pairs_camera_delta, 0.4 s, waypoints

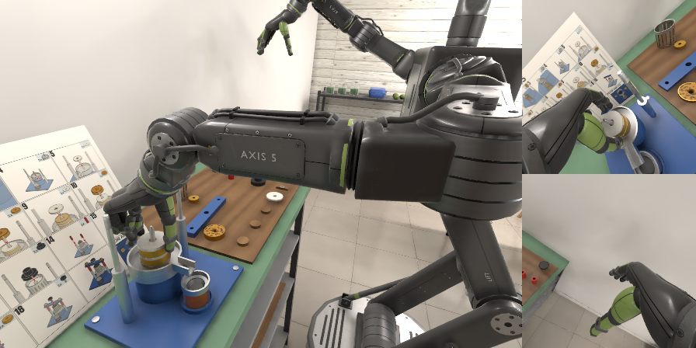R 50 -444 999, -4 91 41, -93 -18 32, 96, tips 15 -12 123, 21 106 124, 4 106 125, -13 107 122, -28 104 102. L -186 108 467, -3 91 41, 90 21 -39, 60, tips 15 -9 124, 24 -84 126, 6 -84 126, -10 -41 64, -22 -40 57. Base. Camera 416, 4 -91 -41

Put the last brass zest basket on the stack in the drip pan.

R: position x=+0 y=+0 z=+0 | L: position x=+2 y=-26 z=-9 rotation rx=+0.0 ry=-0.9 rz=-0.5 grip=+12 thumb thumb_x=+0 thumb_y=+6 thumb_z=+0 index index_x=+0 index_y=-6 index_z=+0 middle middle_x=+1 middle_y=-7 middle_z=+0 ring ring_x=+0 ring_y=+1 ring_z=+2 little little_x=+0 little_y=+0 little_z=+1 | base forward=+0 left=+0 turn_left=+0.0
